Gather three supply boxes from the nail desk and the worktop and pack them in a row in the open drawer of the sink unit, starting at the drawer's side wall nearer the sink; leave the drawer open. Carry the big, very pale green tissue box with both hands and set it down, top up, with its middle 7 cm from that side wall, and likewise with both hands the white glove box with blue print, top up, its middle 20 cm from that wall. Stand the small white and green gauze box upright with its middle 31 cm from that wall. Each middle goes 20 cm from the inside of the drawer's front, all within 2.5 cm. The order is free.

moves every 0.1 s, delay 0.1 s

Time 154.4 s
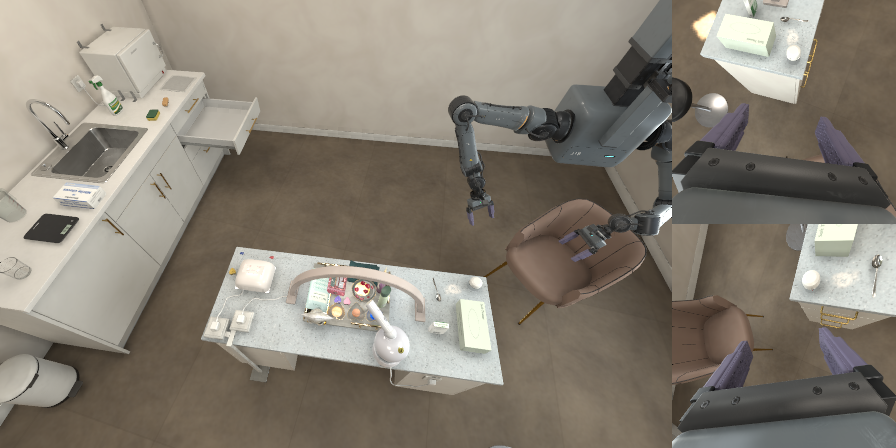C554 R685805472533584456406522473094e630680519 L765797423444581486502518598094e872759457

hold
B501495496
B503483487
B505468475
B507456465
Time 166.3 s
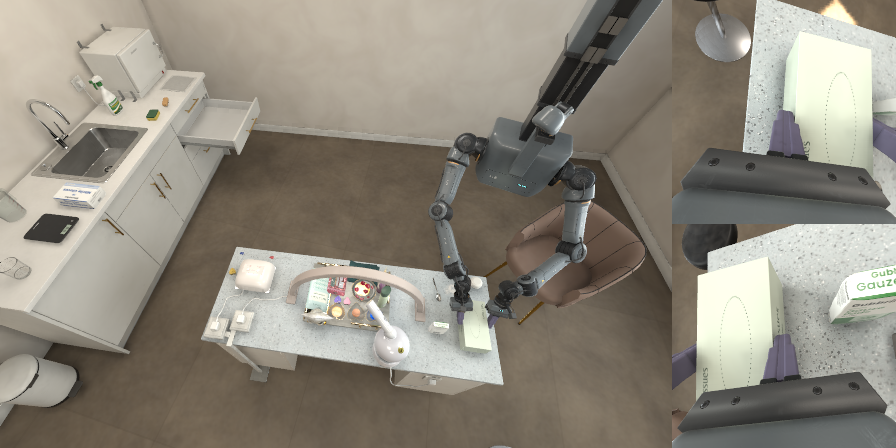C554 R652865363509583445401514505000e628789474 L685865359476583449404486523000e776803427

R500475503500492499500 L491474513500493501500e495507508
R498480505500487499500 L489480520500490501500
R497486507500484499500 L487487524500487501500
R497490507499483499500 L487491525500485501500
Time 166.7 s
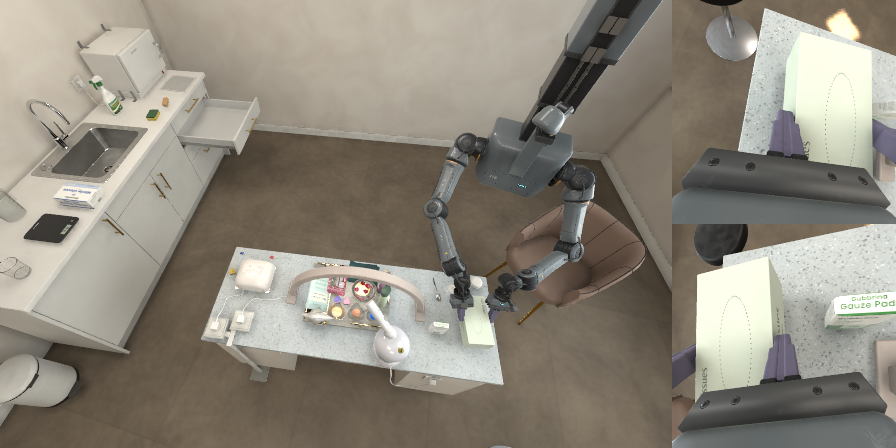C554 R650857365514583446401513495000e623787475 L684857363481583447402486513000e774806429

R498493506499483498500 L487493525499484501500
R499494507500483498500 L487493525500484501500
R501495506500486499500 L488494519500488502500
R502496504500491499500 L490495512500492502500
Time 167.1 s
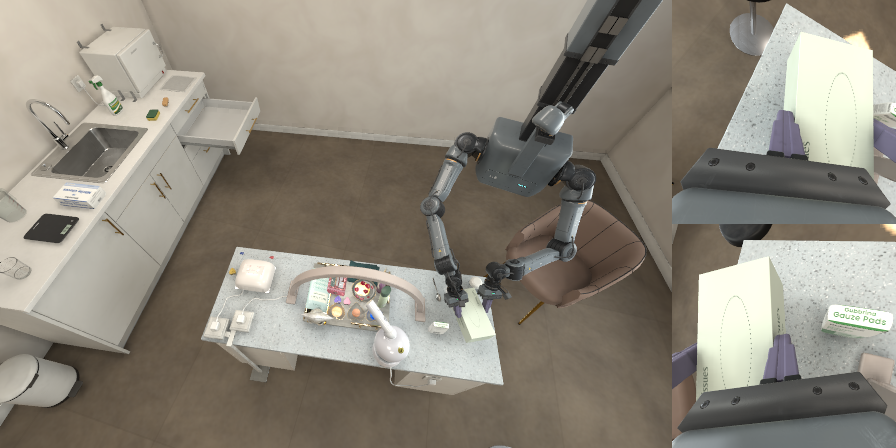C554 R647854368527583451405514471000e618782475 L680854374495583444402487489000e768808431

R505498502500495499500 L495496505500496501500
hold
L497499500
hold
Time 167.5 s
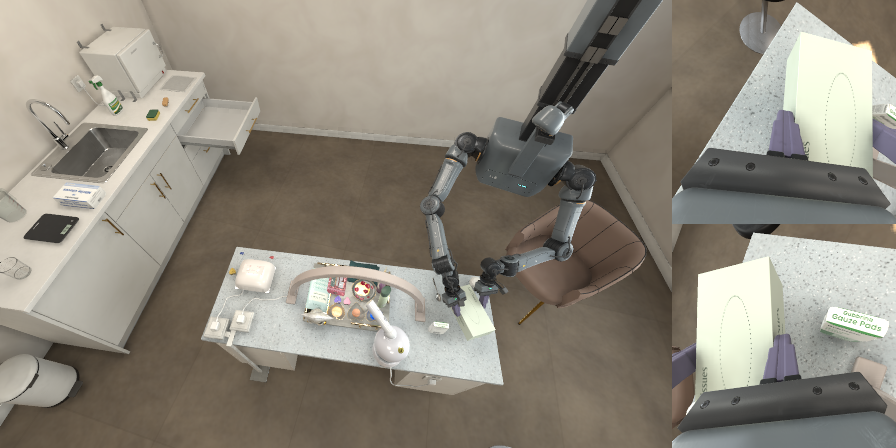C554 R646853368530583453408513464000e617781474 L678853378499583444403486482000e765808432

hold
hold
B499500500
B495497499
B488491498
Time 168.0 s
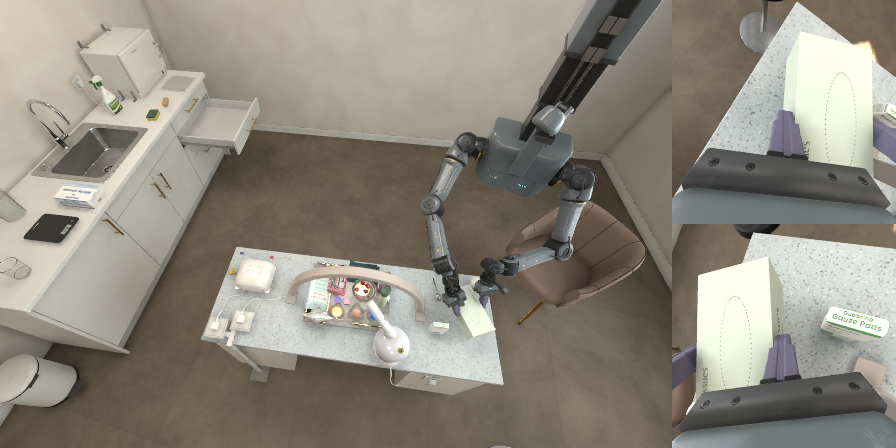C554 R646853369530583453408513464000e617781474 L678853378499583444403486482000e766808432

B479485498
B472479497
B465475495
B460471494
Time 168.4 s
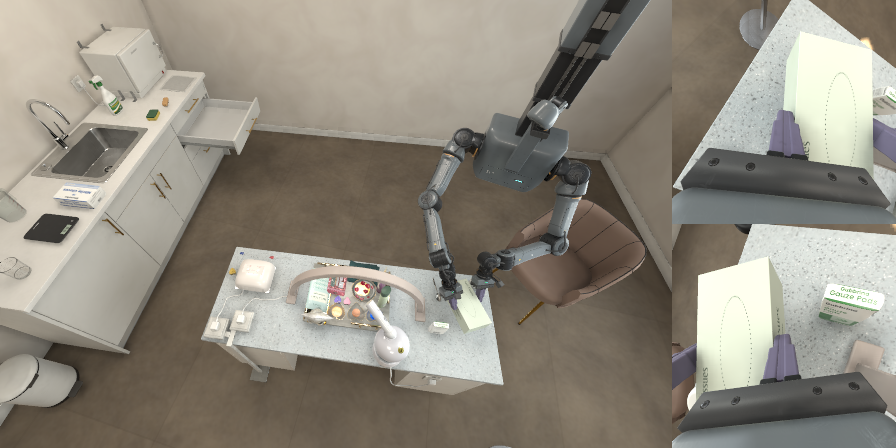C554 R643853382530583452407513465000e614781490 L675853391498583444402486483000e762808447

B455468494
B451465494
B448463493
B446461493
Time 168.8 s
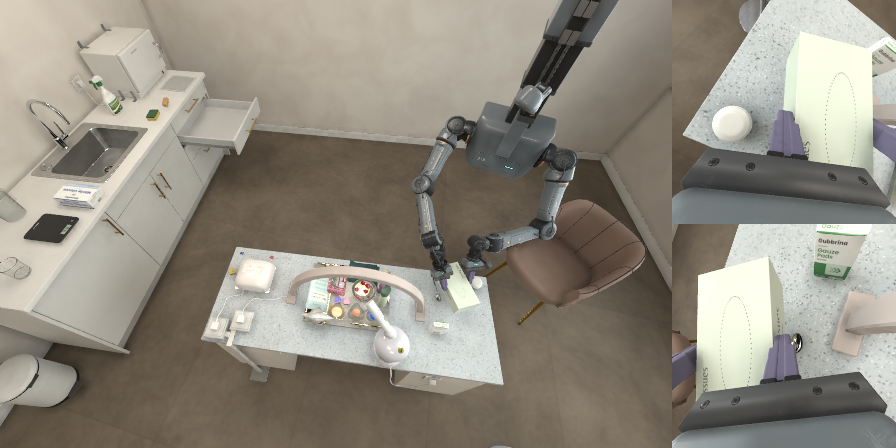C554 R637853404529583452407513467000e611781511 L669853413497583444402486484000e758808465

B446461493
B447461493
B448463493
B451465493
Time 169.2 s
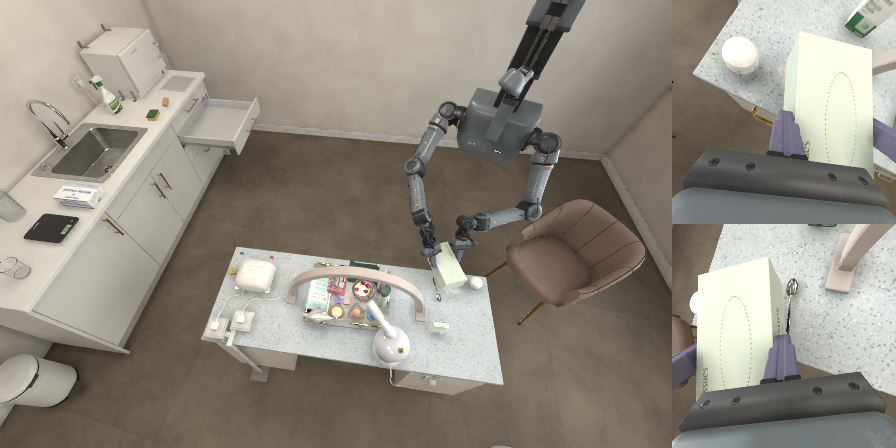C554 R629853436528583451406513469000e606781543 L662853444496583444402486486000e752808494

B455468494
B460471495
B466475495
L497497497 B473480496
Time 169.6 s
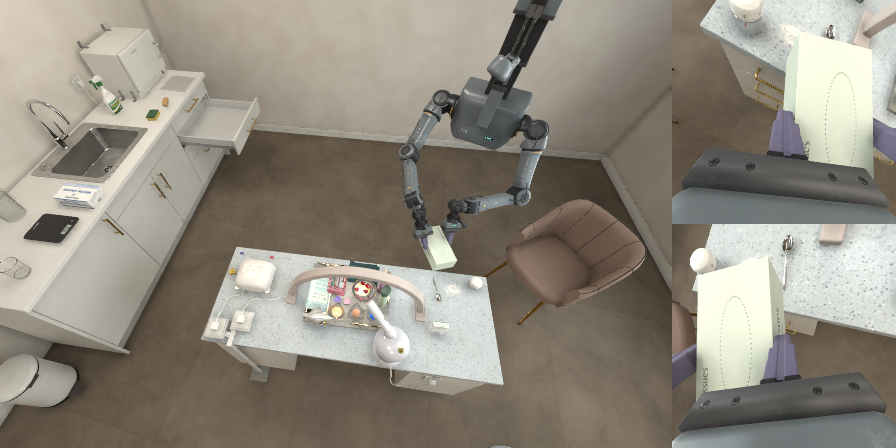C554 R624853463527583451405513471000e602781570 L656853470495583444402486488000e747808518

B480485497
B487491498
B494496499
B496498499
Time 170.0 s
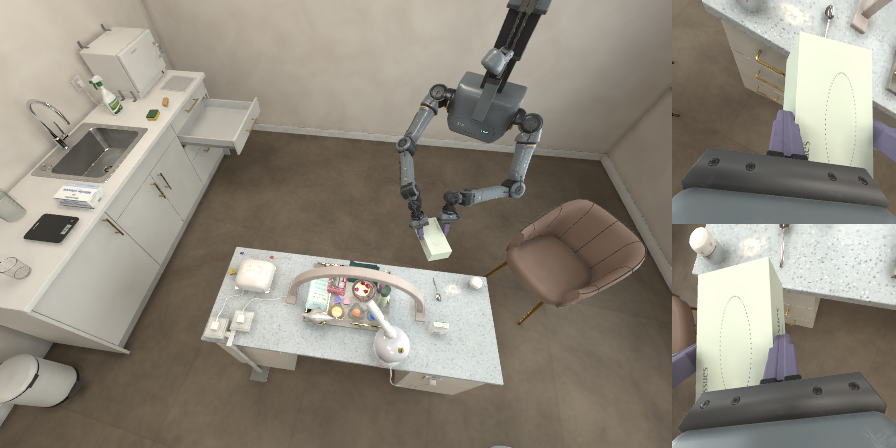C554 R621853476526583451405513472000e601781583 L654853483494583444402486489000e745808530

B492495499
B484489497
B476484495
B469480494
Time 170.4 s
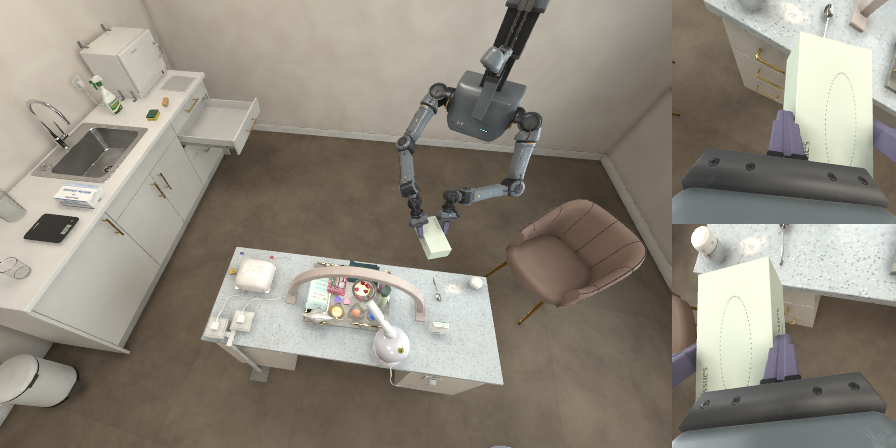C554 R621852479526583450405513472000e601781587 L653853485494583444401486490000e745808533

B463476493
B458473492
B453470491
B449468490
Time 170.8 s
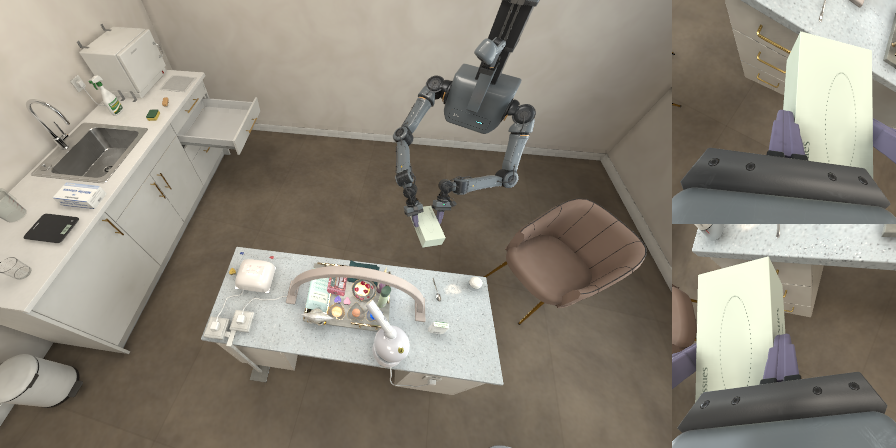C554 R616853504525583450404513474000e599781616 L649853510493583444401486492000e741808558

B447466490
B445464489
B443463489
B442463489
